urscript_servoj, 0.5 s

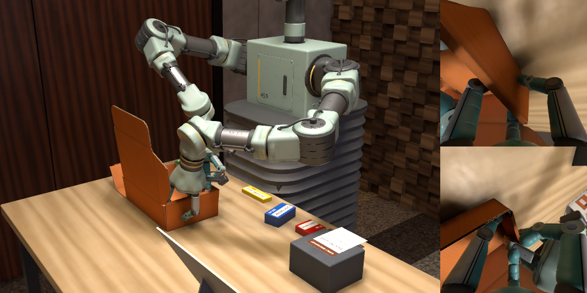R joints 110 4 -127 112 -137 35 -95, 457 120 79, 28 50 -82, 67 51 54, 31, tips 0 -32 157, 17 9 108, -17 10 108. L joints 78 35 -86 96 111 -89 -3, 531 119 37, 5 -25 -97, -1 97 -25, 9, tips 0 16 143, 10 -7 141, -6 -7 141. Torso joints 297. Base. Camera 1165 1147 657, -56 -76 -34, -80 60 -1
servoj([1.9122, 0.0739, -2.2120, 1.9629, -2.3910, 0.6046, -1.6562]) # right
rq_move(200) # right
set_thumb([0.000, -0.032, 0.157]) # right
set_index([0.017, 0.009, 0.108]) # right
set_middle([-0.017, 0.010, 0.108]) # right
servoj([1.3689, 0.6185, -1.4938, 1.6755, 1.9316, -1.5449, -0.0575]) # left
rq_move(239) # left
set_thumb([0.000, 0.016, 0.143]) # left
set_index([0.010, -0.007, 0.141]) # left
set_middle([-0.006, -0.007, 0.141]) # left
set_torso([0.297])
set_base([0.000, 0.000, 0.0000])

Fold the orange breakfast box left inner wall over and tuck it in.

servoj([2.0692, 0.1522, -2.2234, 2.0512, -2.2232, 0.5350, -1.7261]) # right
rq_move(229) # right
set_thumb([0.000, -0.006, 0.150]) # right
set_index([0.017, 0.010, 0.109]) # right
servoj([1.3649, 0.6201, -1.4920, 1.6756, 1.9272, -1.5406, -0.0602]) # left
rq_move(180) # left
set_thumb([0.000, 0.030, 0.147]) # left
set_index([0.023, -0.013, 0.146]) # left
set_middle([-0.028, -0.015, 0.147]) # left
set_base([0.000, 0.000, -0.0002])
